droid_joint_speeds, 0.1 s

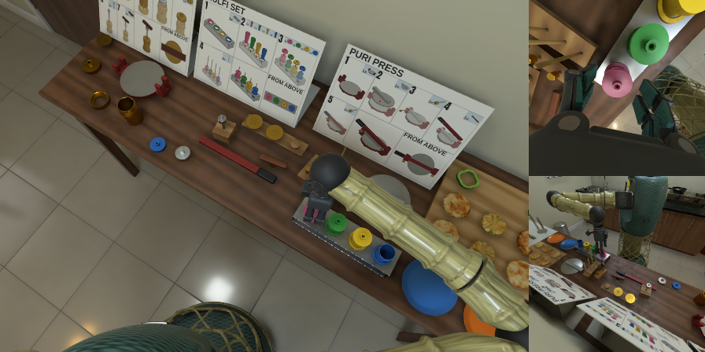R joints 115 84 71 134 -84 -92 -26, 494 -388 123, 0 1 -100, -97 23 0, 70. Torso joints 557. Base. Camera 207 -256 1043, 38 1 -93, -1 -100 -1

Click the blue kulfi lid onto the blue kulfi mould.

[0.09, -0.45, 0.05, -0.09, 0.22, 0.06, 0.33, 0.37, -0.001, 0.000, 0.000, 0.00]
